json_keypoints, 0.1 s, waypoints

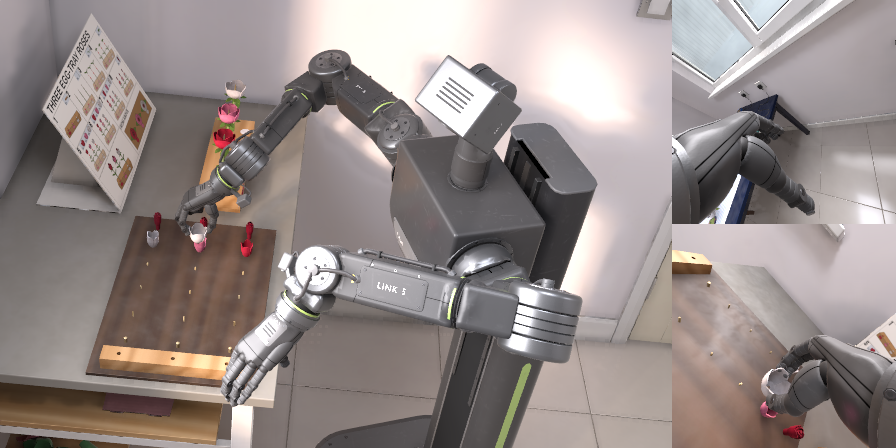R 455 -340 101, 0 0 -100, 98 -19 0, 30, tips 13 17 104, 20 60 105, 5 59 105, -8 34 50, -18 33 45. L 484 273 352, 0 0 -100, -94 -34 0, 81, tips 13 10 103, 18 -89 104, 3 -90 105, -11 -90 102, -24 -88 86. Base. Camera 726 1116 1402, -28 -71 -65, -95 29 10
{"right": {"points": [454.8, -340.3, 220.7, 431.0, -335.5, 100.6, 479.8, -344.8, 100.8], "thumb": [12.7, 17.3, 104.4], "index": [19.7, 59.8, 105.2], "middle": [5.4, 59.3, 105.0], "ring": [-7.9, 33.5, 49.9], "little": [-17.9, 33.4, 44.7]}, "left": {"points": [484.3, 272.6, 472.1, 436.6, 255.5, 352.3, 531.3, 289.5, 352.0], "thumb": [12.7, 10.4, 103.3], "index": [17.7, -89.1, 104.2], "middle": [3.3, -89.5, 105.2], "ring": [-10.5, -90.1, 102.1], "little": [-23.7, -87.9, 85.7]}, "base": [0.0, 0.0, 0.000]}

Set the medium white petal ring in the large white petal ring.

{"right": {"points": [436.8, -387.7, 268.0, 420.4, -382.2, 148.0, 454.2, -393.0, 148.1], "thumb": [12.7, 25.5, 102.8], "index": [19.2, 55.6, 104.5], "middle": [5.4, 56.1, 103.9], "ring": [-7.9, 33.6, 49.5], "little": [-17.9, 34.4, 43.7]}, "left": {"points": [483.7, 272.3, 472.9, 436.0, 255.2, 353.0, 530.8, 289.0, 352.7]}, "base": [0.0, -0.1, 0.000]}
